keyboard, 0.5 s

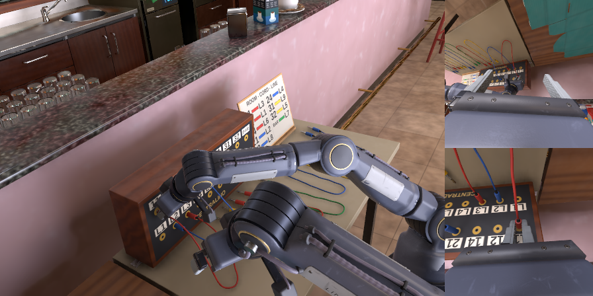R -199 658 796, -50 79 36, -58 1 -82, 12. L -29 506 494, -27 80 54, -89 0 -45, 110. Base. Camera 832, -4 51 86, 100 8 0

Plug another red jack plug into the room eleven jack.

R> a7 w5 j1 x12 L> d1
